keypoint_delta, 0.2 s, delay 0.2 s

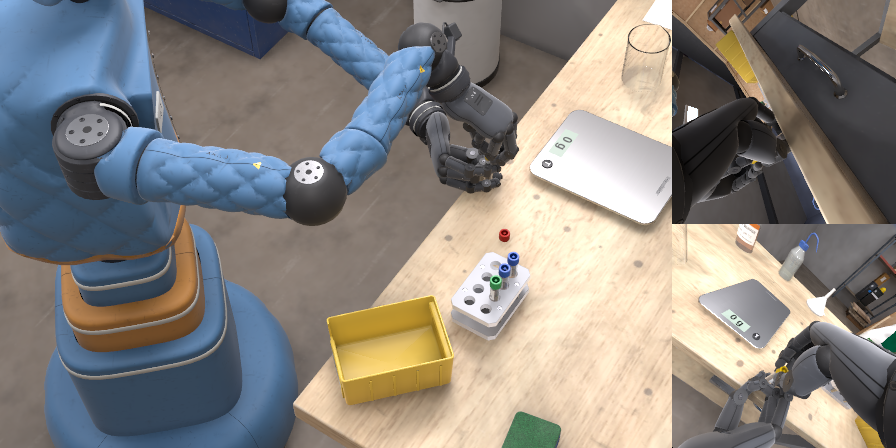R 149 1330 1190, 2 100 0, 86 -2 -50, 6, tips 17 35 122, 24 57 124, 6 58 123, -14 43 56. L 158 1392 1195, 93 1 -38, 38 1 93, 0, tips 25 -48 120, 25 -60 123, 6 -31 89, -14 -62 122. Camera 1409, -6 78 62, 100 7 0

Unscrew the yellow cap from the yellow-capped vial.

R500520499501499495490499501t503528487i499487495m500485493r500500500 L500501501502497503498497494t500492496i499511496m500494508r501508497
